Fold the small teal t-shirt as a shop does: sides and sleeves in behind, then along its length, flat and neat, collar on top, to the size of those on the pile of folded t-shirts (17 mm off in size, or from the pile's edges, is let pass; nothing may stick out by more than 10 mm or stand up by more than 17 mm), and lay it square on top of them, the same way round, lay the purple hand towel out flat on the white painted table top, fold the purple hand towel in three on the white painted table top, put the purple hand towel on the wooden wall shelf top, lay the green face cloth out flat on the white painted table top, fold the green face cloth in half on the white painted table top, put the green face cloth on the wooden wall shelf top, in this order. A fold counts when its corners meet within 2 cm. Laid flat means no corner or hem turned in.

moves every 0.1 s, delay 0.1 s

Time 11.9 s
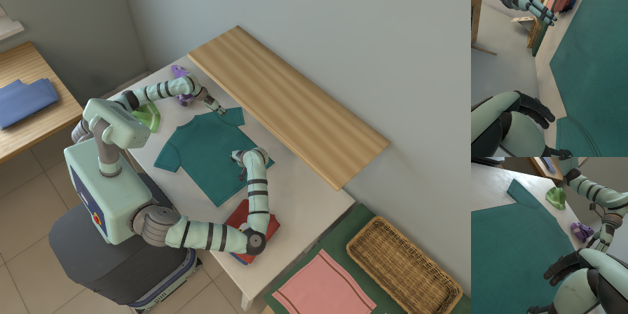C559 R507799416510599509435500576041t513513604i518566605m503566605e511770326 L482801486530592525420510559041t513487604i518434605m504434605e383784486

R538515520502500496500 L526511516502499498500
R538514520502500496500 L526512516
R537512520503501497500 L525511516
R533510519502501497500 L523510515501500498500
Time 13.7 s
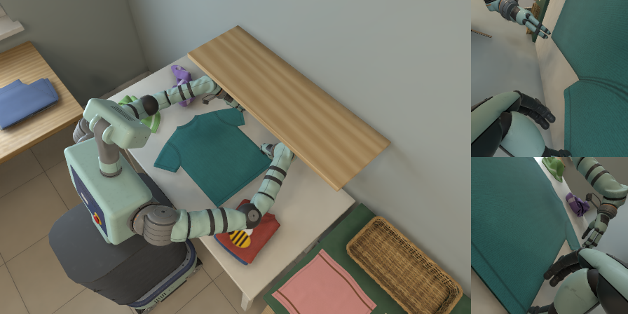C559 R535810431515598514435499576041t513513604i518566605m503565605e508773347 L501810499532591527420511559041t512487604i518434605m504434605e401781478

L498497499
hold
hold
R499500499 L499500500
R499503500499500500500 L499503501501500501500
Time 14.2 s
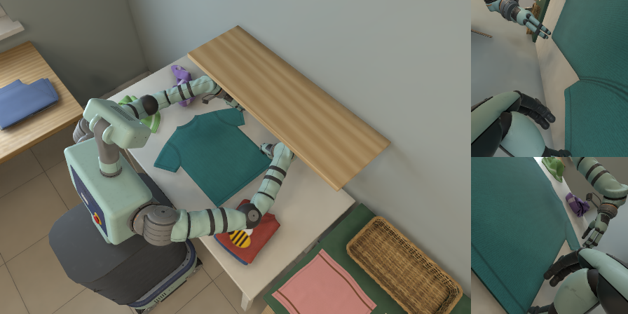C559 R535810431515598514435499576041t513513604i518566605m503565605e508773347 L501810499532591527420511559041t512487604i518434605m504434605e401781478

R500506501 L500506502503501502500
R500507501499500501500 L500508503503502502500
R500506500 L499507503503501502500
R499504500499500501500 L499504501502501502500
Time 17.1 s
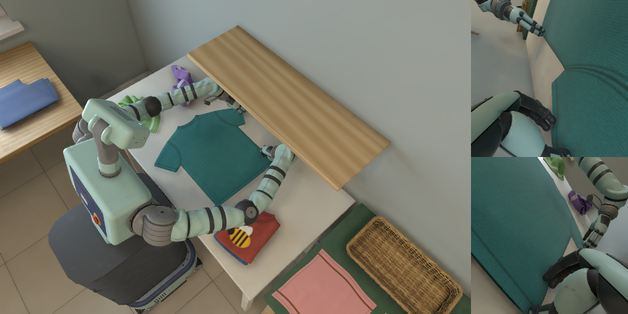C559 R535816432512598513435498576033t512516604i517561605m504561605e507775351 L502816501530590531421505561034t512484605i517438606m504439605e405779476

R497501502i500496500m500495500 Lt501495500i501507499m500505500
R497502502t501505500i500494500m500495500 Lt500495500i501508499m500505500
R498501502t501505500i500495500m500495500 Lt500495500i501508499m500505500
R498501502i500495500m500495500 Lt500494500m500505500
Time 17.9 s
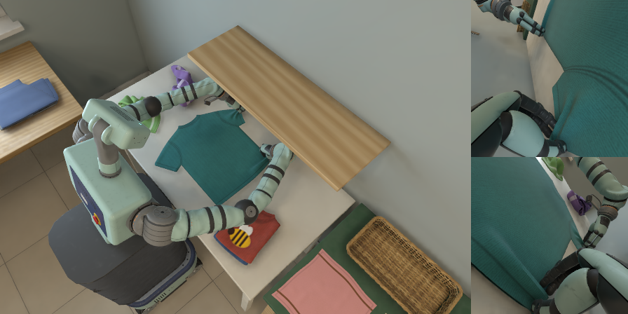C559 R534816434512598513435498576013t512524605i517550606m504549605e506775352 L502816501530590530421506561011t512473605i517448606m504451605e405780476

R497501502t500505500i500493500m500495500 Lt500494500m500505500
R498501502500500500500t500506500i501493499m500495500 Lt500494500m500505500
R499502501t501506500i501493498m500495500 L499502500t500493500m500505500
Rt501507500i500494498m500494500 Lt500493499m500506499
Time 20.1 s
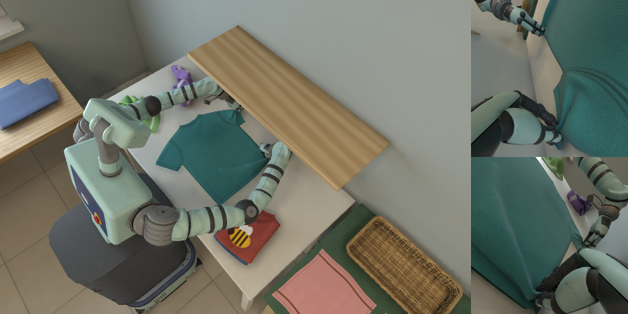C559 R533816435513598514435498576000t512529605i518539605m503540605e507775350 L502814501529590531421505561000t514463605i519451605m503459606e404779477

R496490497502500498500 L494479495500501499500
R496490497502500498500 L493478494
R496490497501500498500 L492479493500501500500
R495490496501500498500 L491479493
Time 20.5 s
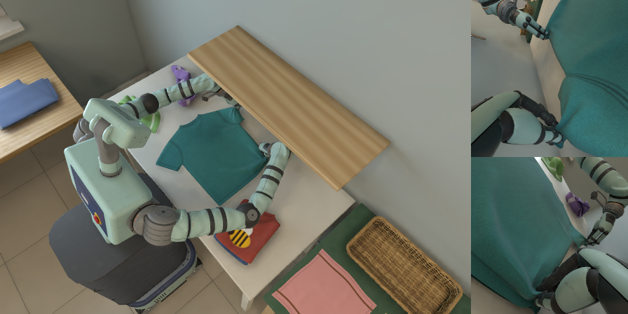C559 R532812434516598516435498576000t512529605i518539605m503540605e508775347 L500806499530590531422505562000t514463605i519451605m503459606e401778480

R495490495502500498500 L490480492500501500500
R494491495502500498500 L489481491
R494491495502499498500 L488482490501501500500
R494491495502499498500 L487483490
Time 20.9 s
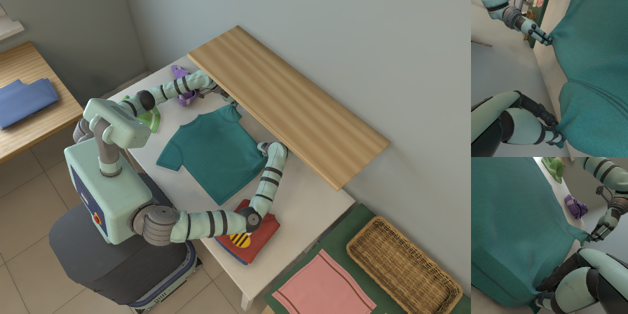C559 R530808432519596518435498576000t512529605i518539605m503540605e509774342 L496797496531590532422505563000t514463605i519451605m503459606e396777483

R494492494501500498500 L487484489500501499500
R494493494501500498500 L487485489
R493493494502500499500 L486486488500501500500
R493493494502500498500 L485487488
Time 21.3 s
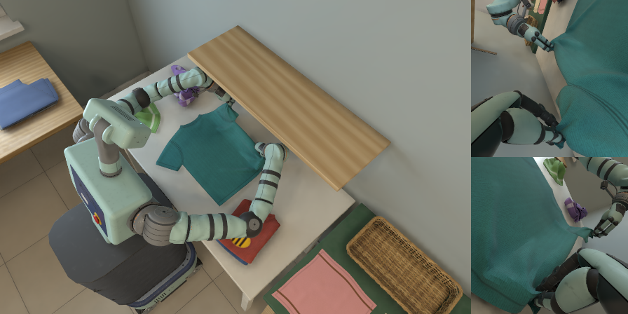C559 R528805430522595520435499576000t512530605i518539605m503540605e509774338 L490791491532589532423505563000t514463605i519451605m503459606e391776486

R493494494 L485488488500501500500
R493495493501500498500 L485489487
R492495493502500498500 L484491487500501500500
R492496494502500498500 L484492487
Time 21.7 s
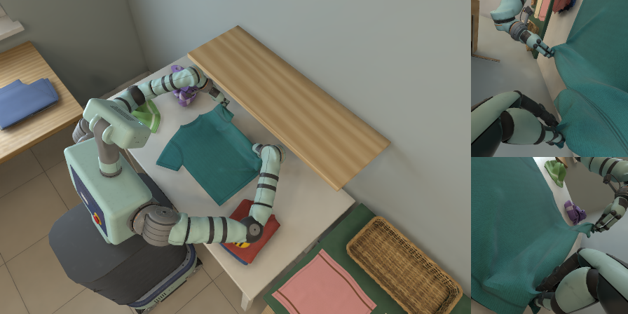C559 R525803428525594523435499576000t512530605i518539605m503540605e510774333 L484786486533589532424505564000t514463605i519451605m503459606e386775488

R493496493501500498500 L484493487500501500500
R492497493502500498500 L483495486
R492498493 L483497486500501500500
R492498493501499498500 L483498486501501500500
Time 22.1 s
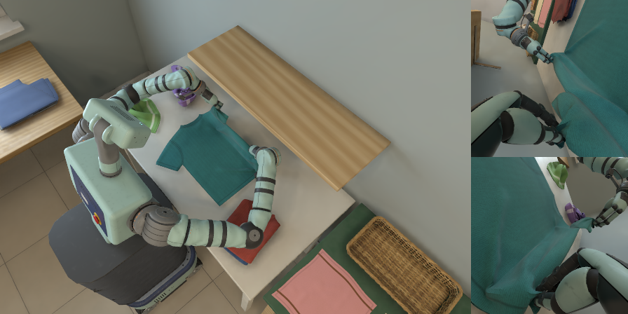C559 R522802425528593525435499576000t512530605i518539605m503540605e510775328 L477784480533589532424505565000t514463605i519451605m503459606e380775490

R493499494501499498500 L484499487
R495499495501500499500 L490500492500501500500
hold
hold
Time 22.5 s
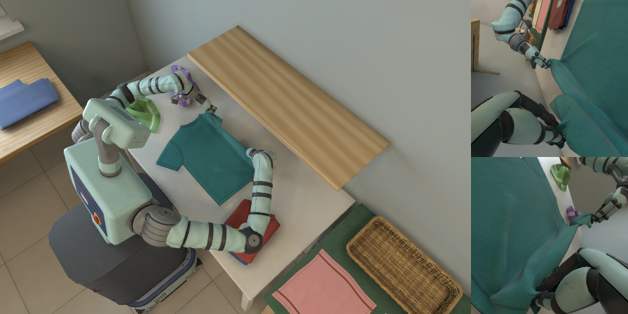C559 R520802423530592527435499576000t512530605i518539605m503540605e509775325 L472784475534588533425505566000t514463605i519451605m503459606e376776491

R500499500
hold
hold
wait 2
R498500498501500499500 L495501497
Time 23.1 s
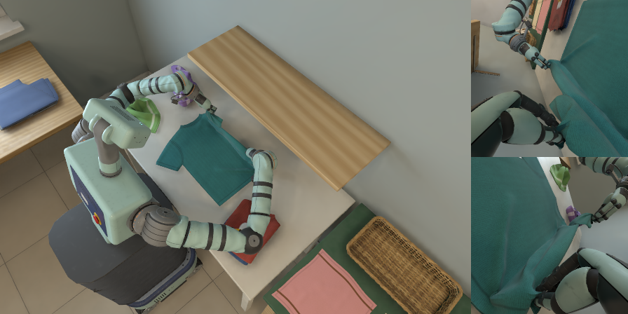C559 R520802423530592527435499576000t512530605i518539605m503540605e509775326 L472784475534588532425505566000t514463605i519451605m503459606e376776491

R496501497502500498500 L492503494500501500500
R494502495503501496500 L488506491501502499500
R493504494503501495500 L486510489501502499500
R493505494504500495500 L485512487501503499500
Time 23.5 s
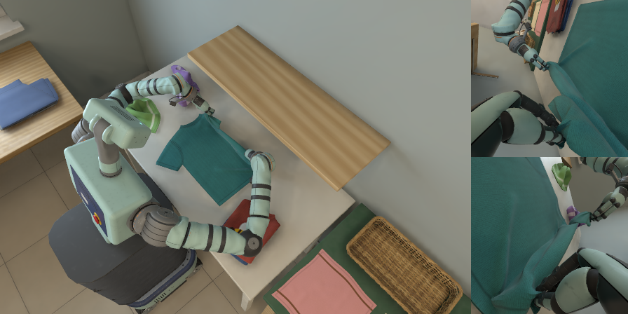C559 R519803422534589530435499576000t512530605i518539605m503540605e508777322 L468787473535588533426505568000t514463605i519451605m503459606e372778491

R494505494504500495500 L485513488501503499500
R495506494504500495500 L486514489501502499500
R495506495503500496500 L487515490501502499500
R495506496502500497500 L487516490501502499500e488516493
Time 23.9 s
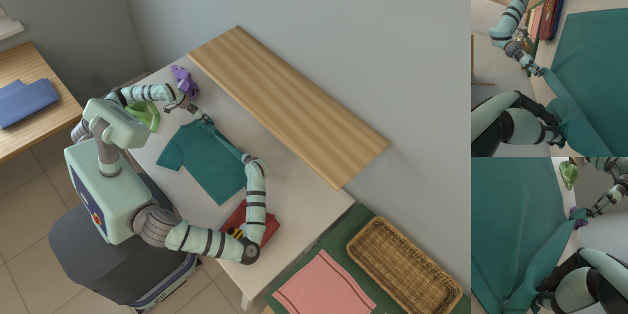C559 R517806419540585535435500576000t512530605i518539605m503540605e506781317 L462793468538586533429505570000t514463605i519451605m503459606e365783490

R495506496502500497500 L487517490
R495506496503500497500 L488518491501501500500
R496507496503500497500 L489519491501502500500
R497507496502500497500 L491519492
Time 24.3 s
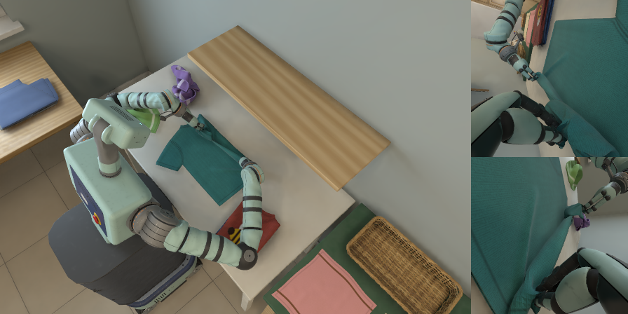C559 R515809418544581538435500576000t511530605i518539605m503540605e504784313 L457802464540586533430504572000t514463605i519451605m503459606e359790486

R497506497502500498500 L492518493501501499500
R498505498501500498500 L493514495
R499503498 L495510496
R499501499501500499500 L497505498
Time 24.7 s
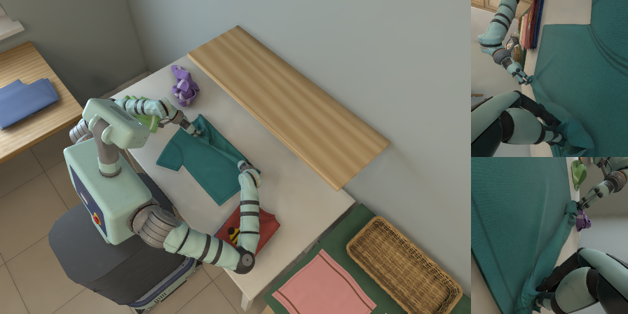C559 R514812417547579540435500576000t511530605i518539605m503540605e502786312 L454809461541585534431504573000t514463605i519451605m503459606e355794484

hold
R500499499500500500500
hold
hold
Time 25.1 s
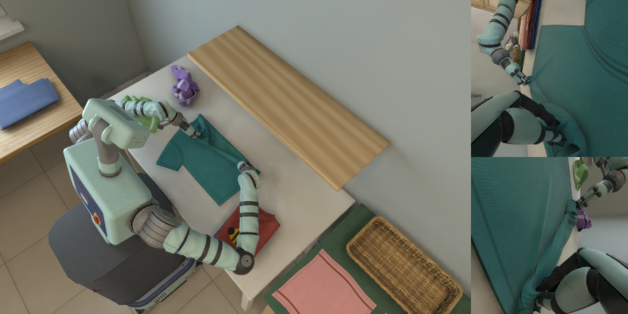C559 R514813417547579540435500576000t511530605i518539605m503540605e502786311 L454810461541585533431504573000t514463605i519451605m503459606e355794483

hold
hold
hold
L500499499
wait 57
R500497500 L501496501
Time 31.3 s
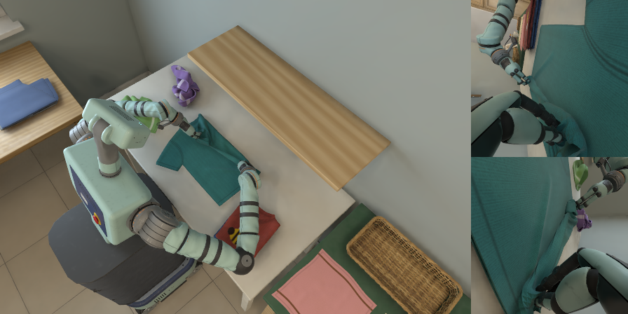C559 R514813417547579540435500576000t511530605i518540605m503540605e502786311 L454810461541585533431504573000t514463605i519451605m503459606e355795483

R501496501 L503492503
R502495502 L506488506
R502494502 L508485507499500500500
R502493503 L509484508499500501500e514493505
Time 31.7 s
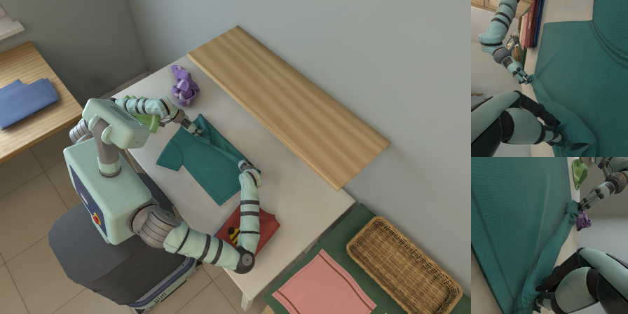C559 R515811418547579540435500576000t511530605i518539605m503540605e503786313 L457806463541585533431505573000t514463605i519451605m503459606e358791485

R503493503 L510483509
R504493503 L511483509
R504493503 L510483509499499500500
R503492503 L510484508
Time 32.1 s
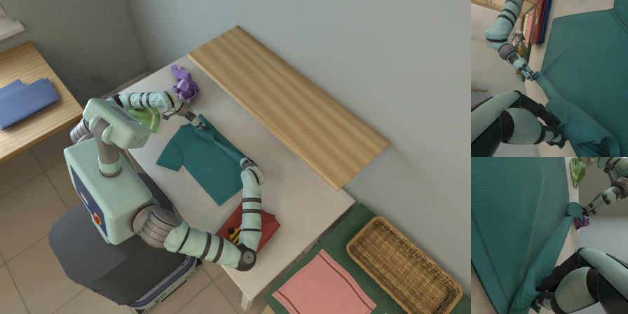C559 R517809420547579540435500576000t511530605i518539605m503540605e504784314 L462800468540586532431505572000t514463605i519451605m503459606e364787488

R503492503 L510484509499500501500i497525487
R503492503 L510482509
R503491503 L511481509500499500500
R503490503 L511481509500499500500
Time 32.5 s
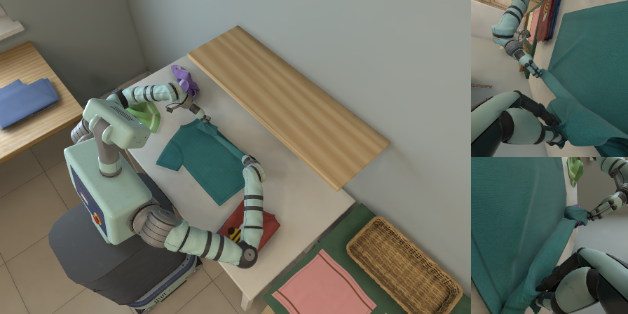C559 R519806421547579540435500576000t511530605i518539605m503540605e505783316 L467793472538587531431505572000t514463605i519451605m503459606e370782490

R504491502 L510481509499499501500
R504492503 L510484509
R504494504i496476485 L511487509
R505497505 L512493510500500500500
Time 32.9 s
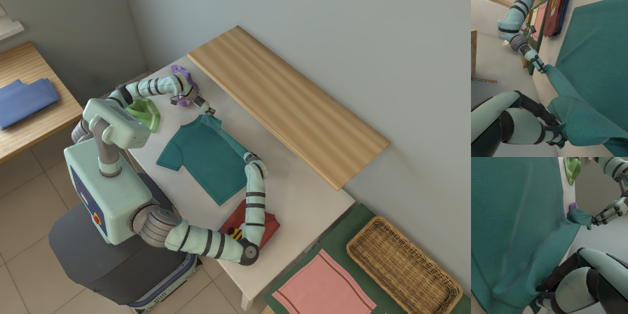C559 R521803423547579540435500576000t511530605i518539605m503540605e506781319 L472786476537588531430505571000t514463605i519451605m503459606e376777491

R507500506 L512498510
R508505507 L511504510500499500500
R509508508 L510508509
R508508507 L508508507500500500500
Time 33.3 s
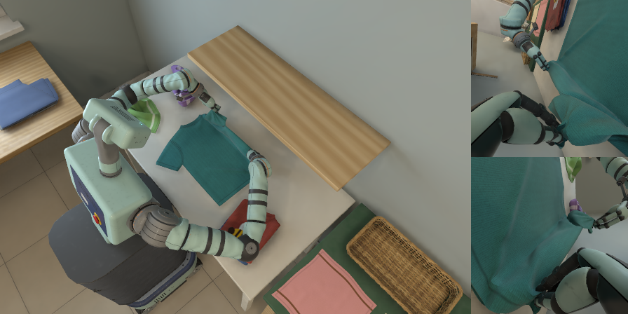C559 R525806426547579540435500576000t512530605i518540605m503540605e506783322 L478788481536588531429505571000t514463605i519451605m503459606e380777490

R505506505 L505507505
R502503502 L502503502
L500500500
hold
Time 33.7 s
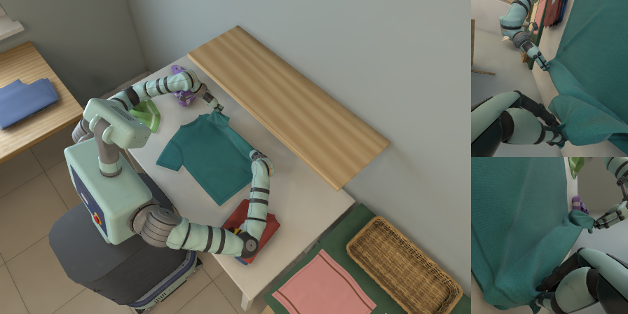C559 R527808428547579540435500576000t512530605i518540605m503540605e506784324 L479791482536588530430505571000t514463605i519451605m503459606e381778489

hold
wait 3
R501500501 L502502502
R503501503 L506506505
R505503504 L509509508
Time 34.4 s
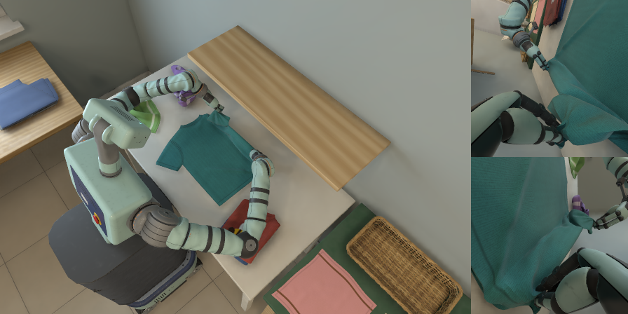C559 R527809428547579540435500576000t512530605i518540605m503540605e506784325 L481792483536588530430505571000t514463605i519451605m503459606e382779488

R506505504 L509511509
R504505504 L508511507
R502504503 L506510506
R502502501 L503507503
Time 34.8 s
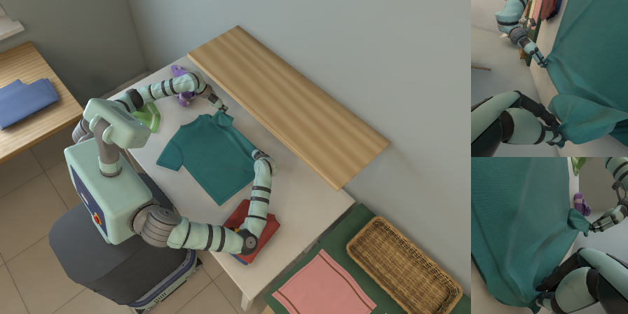C559 R530811431547579540435500576000t512530605i518540605m503540605e505785327 L485798487536588530430505571000t514463605i519451605m503459606e385781487

R500501500 L501505501
R498500499500500499500 L499502500
R497499498 L496499498501500499500
R494498496 L492497493
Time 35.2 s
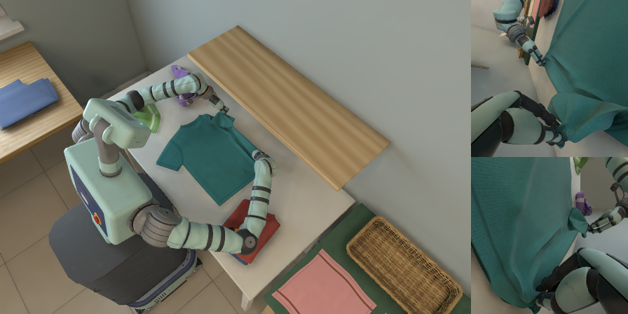C559 R530812430547579540435500576000t512530605i518540605m503540605e505786327 L485800487537588531430505571000t514463605i519451605m503459606e385782486

R491497493501500499500 L488496490501501499500e492507499
R490497492 L486496489501501498500e490508499
R491498493 L486497488501501498500
R492498494 L487499489501501499500
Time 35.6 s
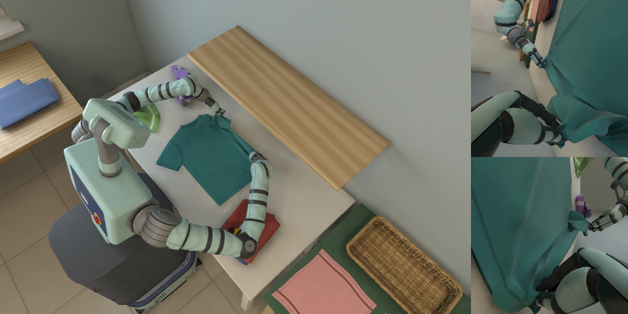C559 R526812427548578541435500576000t512530605i518540605m503540605e505786323 L480799483539586532430505572000t514463605i519451605m503459606e379785486

R493498495 L488499490
R494499495501500499500 L488499489501501500500
R493499495 L488500489
R493499495 L488500489500501499500
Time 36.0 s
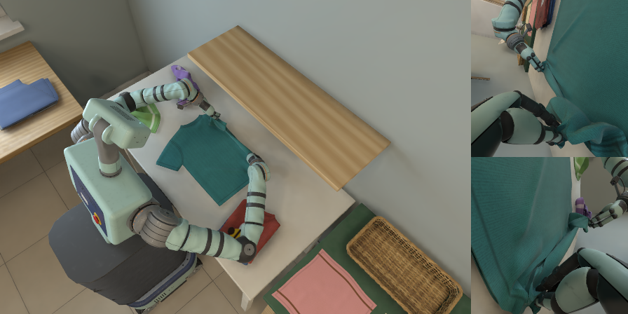C559 R523812425549577541435500576000t512530605i518540605m503540605e504786320 L475799478540586533431504572000t514463605i519451605m503459606e375786487

R494500496 L488500489500501499500
R494500496 L488500490
R494499496 L489500490501500499500
R495499495500499499500 L489501490
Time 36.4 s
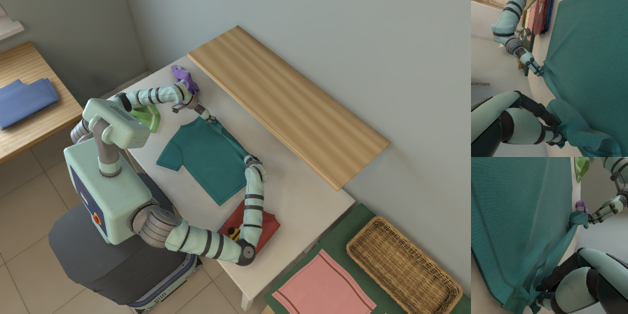C559 R521812424549577541435500576000t512530605i518540605m503540605e504787318 L470800474542585534431505573000t514463605i519451605m503459606e370787487

R495499495 L489502490
R494499496501500500500 L489504491501501500500
R494500496 L490505491501501499500
R495500496500500499500 L490506491
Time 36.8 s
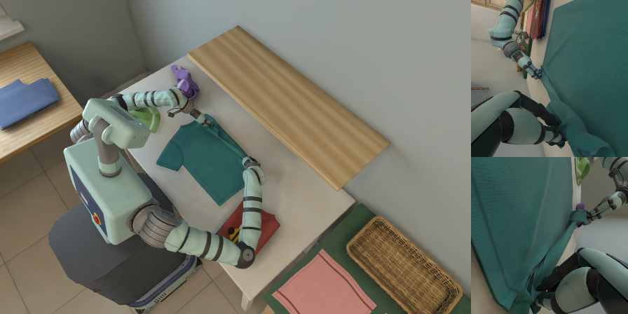C559 R519813422549576542435500576000t512530605i518540605m503540605e503787316 L466802470543584534432505573000t514463605i519451605m503459606e366789487

R495500496500500499500 L490507491
R495500496 L490508492501500500500
R496499497 L491508493
R497499498 L493506494
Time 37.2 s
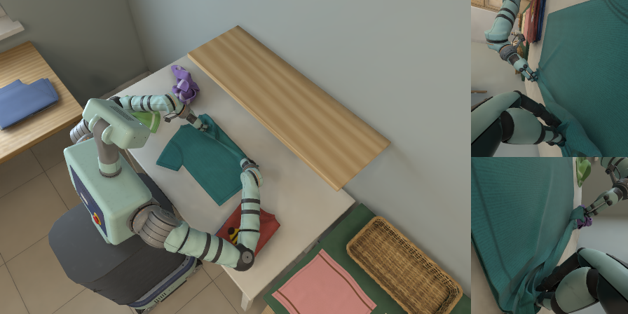C559 R517813421549576542435500576000t512530605i518540605m503540605e502788314 L462806466543583535432504573000t514463605i519451605m503459606e362792485

R497499498 L494504495500500499500
hold
R499498499501500499500
hold
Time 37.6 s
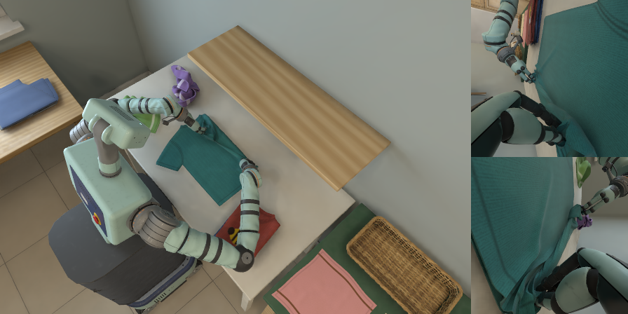C559 R517813420550575543435500576000t512530605i518540605m503540605e502788314 L460807465544583535432505573000t514463605i519451605m503459606e360793484

R499499499500500500500
hold
hold
R500496500499500501500 L501494501
R500493501 L504488503500500501500e509496503
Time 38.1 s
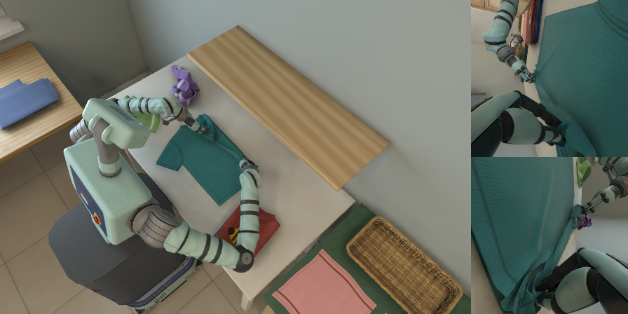C559 R517813420549576542435500576000t512530605i518540605m503540605e502787314 L461806465544583535432505573000t514463605i519451605m503459606e360793485

R501491501498500502500 L507483506499500502500
R502489502497500504500 L509480508498499502500
R503488503497500504500 L511478511498499502500
R503489503496500504500 L513479511
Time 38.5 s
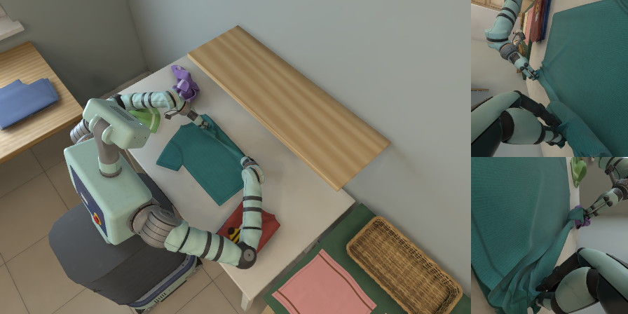C559 R518809421546580539435500576000t512530605i518540605m503540605e505784317 L465799469541585533431504572000t514463605i519451605m503459606e366787488

R504489504496500505500 L514481512499499501500
R505489505497501505500 L515483513498499502500
R506489506496501504500 L516484514498499502500
R508489507496500505500 L517485514499498501500
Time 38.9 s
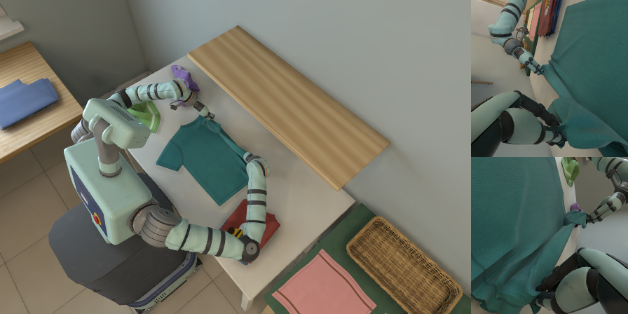C559 R520805423540585534435500576000t512530605i518540605m503540605e508779322 L472792475538587531430504572000t514463605i519451605m503459606e374781490

R509490507496500505500 L518487515499498501500
R509492507496500505500 L518491515499498501500
R509496508496500505500 L517496515500498500500
R508499508496500504500 L517501515500498500500
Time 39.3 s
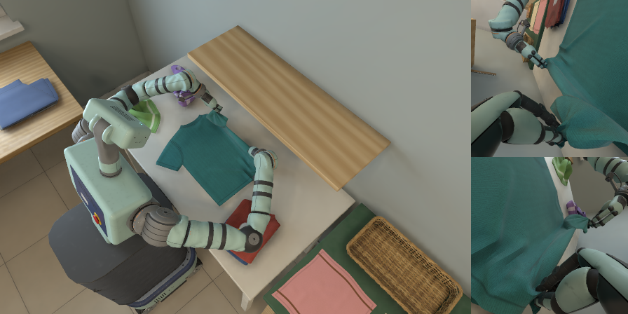C559 R525803427532590528435500576000t511530605i518539605m503540605e509776329 L480789482535588531428504569000t514463605i519451605m503459606e382777489

R508502507496500504500 L517507514500498499500
R507505507496500505500 L516512513501498499500
R507506507496500504500 L515515513501498500500
R507507506496500504500 L515516513501497500500
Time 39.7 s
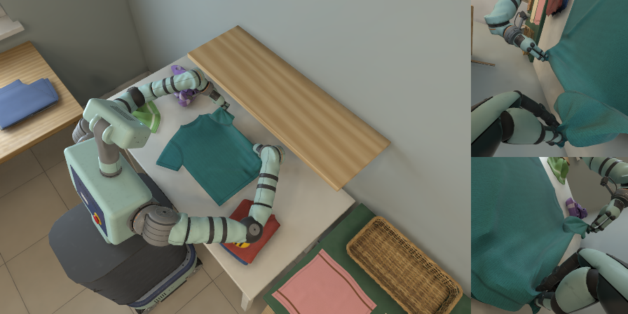C559 R528806430526594522435500576000t511530605i518539605m503540605e509775337 L488794489534588532426504567000t514462605i519451605m503459606e389778486

R507507506496500504500 L515517512
R506507506496501504500 L514517512500498499500
R506506506496501504500 L514517512500497499500
R505505505497500504500 L514516511501497499500
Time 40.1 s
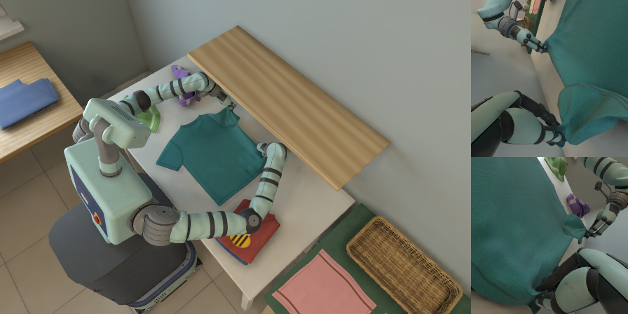C559 R531810433519597516435500576000t511530605i518539605m503540605e509774345 L495802495533589533424505565000t514462605i519451605m503459606e395780483

R505506505497500503500 L513516511501497500500
R505506505497500503500 L513517511501497500500
R504506504497500503500 L512517510
R503505504497500503500 L510516509501498499500
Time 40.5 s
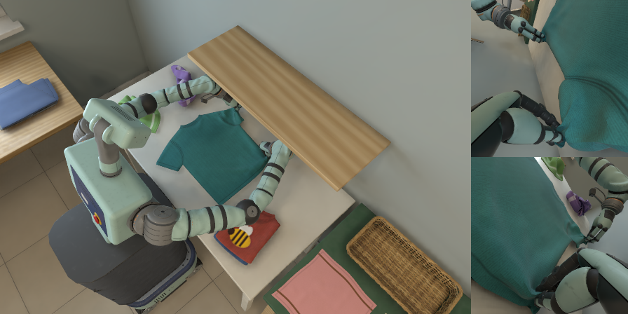C559 R534813435513598512435500576000t511530605i518539605m503540605e507773352 L501810500532588534422504562000t514462605i519451605m503459606e402780479

R502504502498500502500 L508513507501497499500
R501501501499500501500 L505508505
R500500500 L502503501500499500500
hold
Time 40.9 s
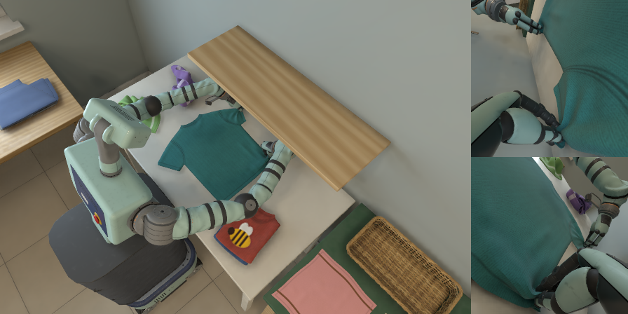C559 R535815436511599509435500576000t511530605i518539605m503540605e506772356 L504815503531588535420505560000t514462605i519451605m503459606e405779476

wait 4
L498498499
hold
L498498499
hold
L498498499
hold
R498499499500500501500t506535481i497480488m501490494 Lt504466481i497521490m502510493
